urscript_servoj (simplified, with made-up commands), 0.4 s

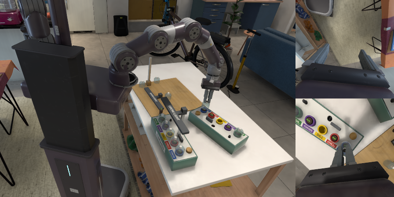R joints 55 63 5 71 -15 50 -48, 295 -609 146, -24 -1 -97, -6 100 0, 12. L joints 45 17 25 95 0 44 -45, 337 462 295, 0 0 -100, 0 100 0, 94. Torso joints 834. Base. Camera -691 -436 803, 80 14 -58, 22 -97 6
right: servoj([0.9674, 1.0954, 0.0883, 1.2320, -0.2695, 0.8734, -0.8353])
right: rq_move(222)
left: servoj([0.7811, 0.2914, 0.4327, 1.6530, -0.0008, 0.7657, -0.7804])
left: rq_move(0)
set_torso([0.834])
set_base([0.000, 0.000, 0.0000])

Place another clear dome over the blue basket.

right: servoj([0.9675, 1.1239, 0.0943, 1.2152, -0.2737, 0.8564, -0.8289])
right: rq_move(227)
set_base([0.000, 0.000, 0.0001])
